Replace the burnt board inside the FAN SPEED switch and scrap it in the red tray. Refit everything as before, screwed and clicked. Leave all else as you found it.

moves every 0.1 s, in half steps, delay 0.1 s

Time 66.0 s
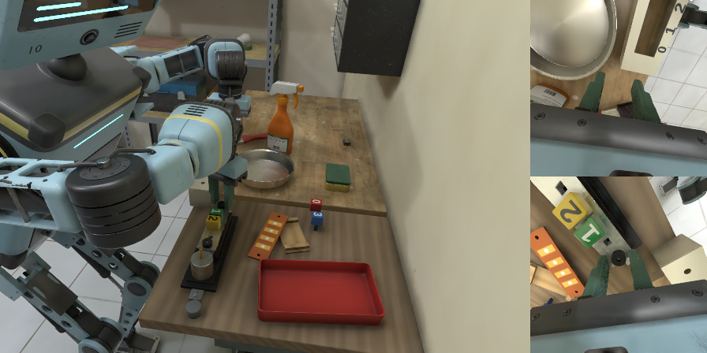C533 R482627411500600500428500569029e457569338 L482620480500600500401500514038e457576552

R500500500500608500500e499484503 Le499500498
R500500500500608500500
R500500500498608501500
R500502500500608500500e498484505
R500500500499608498500
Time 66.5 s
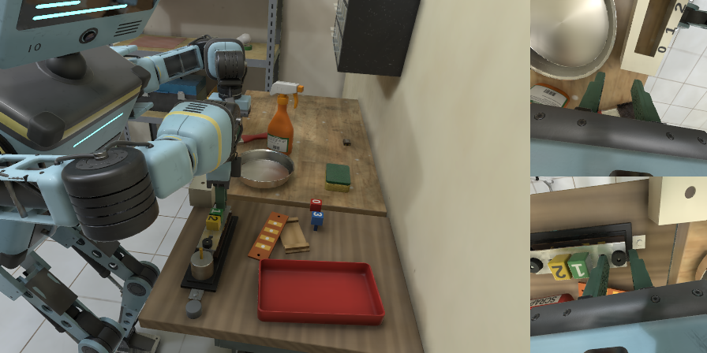C533 R482627411500600500521500598029e456565338 L482620480500600500401500514038e457576552

R499498498499608498500
R500498500500608500500e497484504
R500500500500610500500
R500500500500610500500
R500500500500584500500e497486504
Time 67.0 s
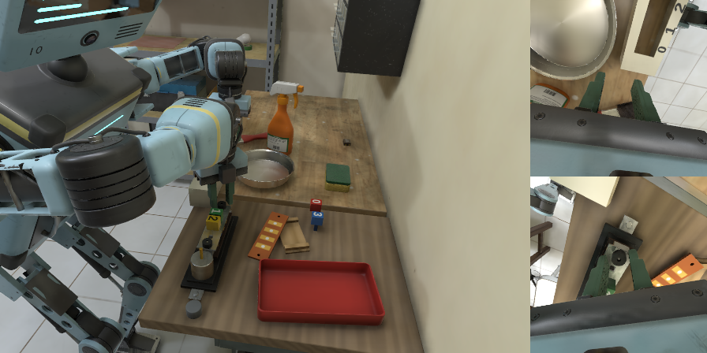C533 R482627411500600500595500531029e456561339 L482620480500600500401500514038e457576552

R500500500500540500500
hold
hold
R500500500500498500487
hold
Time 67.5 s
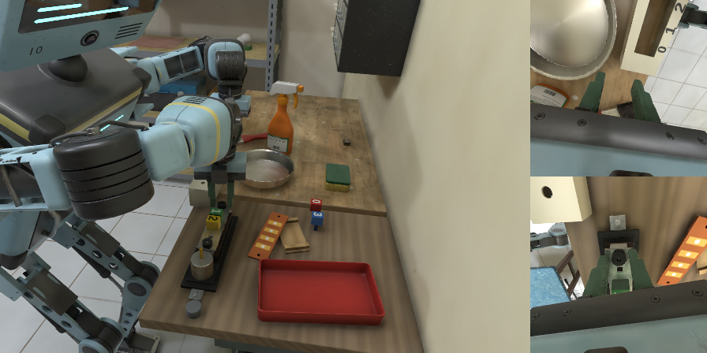C533 R482627411500600500600500504029e455560339 L482620480500600500401500514038e457576552

R500500500500500500500
hold
R500500500500476500495
R500500500500432500500
R500500500500402500500e503514496
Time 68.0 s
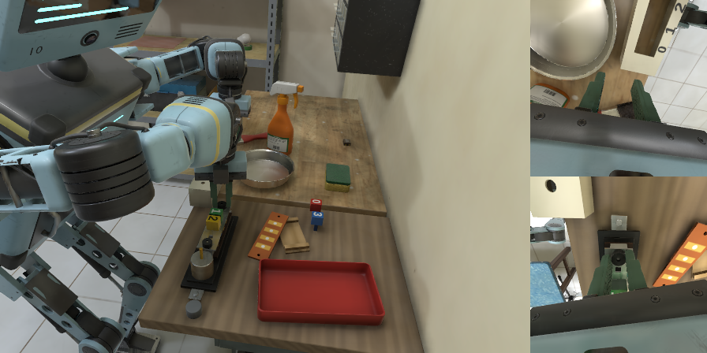C533 R482627411500600500596500528020e456562339 L482620480500600500401500514038e457576552

R500500500500392500500
R500500500501392502500
R500500500501392502500e502516495
R500500500500392500500
R500500500500392500500e502510499
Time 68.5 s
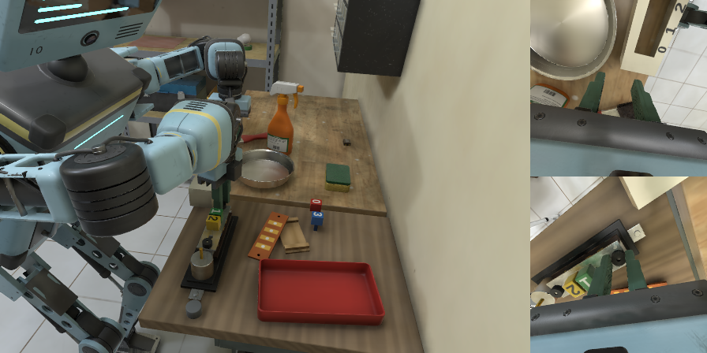C533 R482627411500600500536500593020e456565338 L482620480500600500401500514038e457576552

R500500500501392502500
R498500501501392502500
R498500501500392500500e502512499
R500500500500392500500
R499500498501390502500e501512497
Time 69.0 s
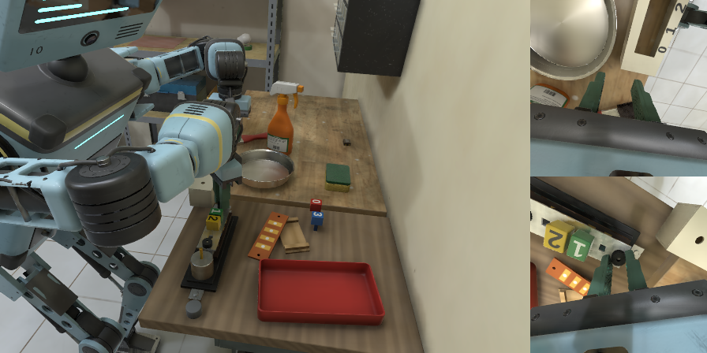C533 R482627411500600500431500572020e457570338 L482620480500600500401500514038e457577552

R499500498501390502500
R499500498500392500500e501510497
R500500500500392500500 Le500498500
R500500500500392500500
R500500500500392500500
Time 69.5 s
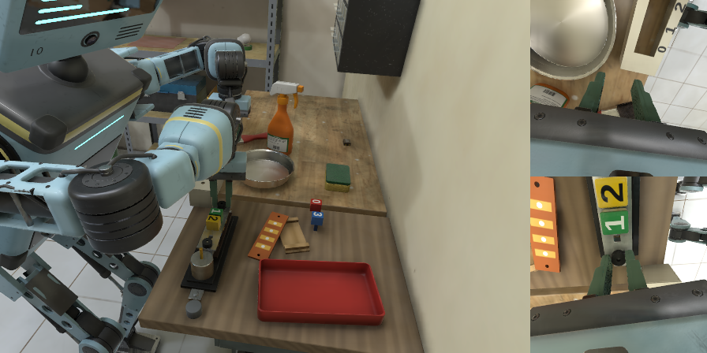C533 R482627411500600500401500488020e457572338 L482620480500600500401500514038e457577552

R499500498501392502500e501506502
R499500498501392502500
R500500500500392500500
R500500500500392500500
R500500500500392500500
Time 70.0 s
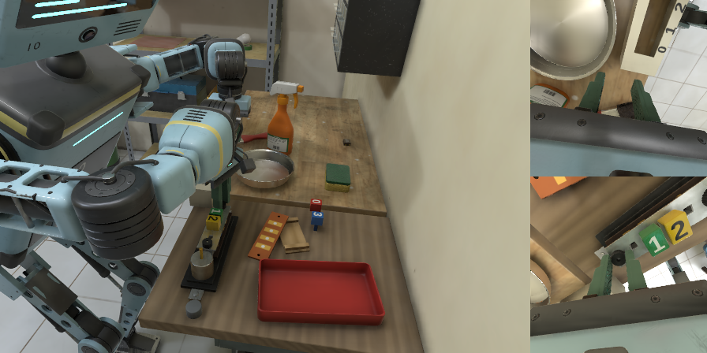C533 R482627411500600500468500405020e458575338 L482620480500600500401500514038e457575552

R500500500500392500500e501500502
R500500500500390500500
R500500500500390500500
R500500500500392500500
R500500500501392502500e501502502
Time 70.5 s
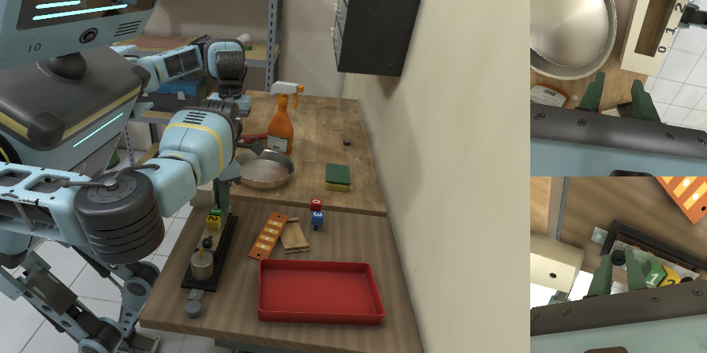C533 R482627411500600500557500418020e458576338 L482620480500600500401500514038e457576552

R500500500501416502500
R500500500500460500500
hold
hold
R500500500500500500510
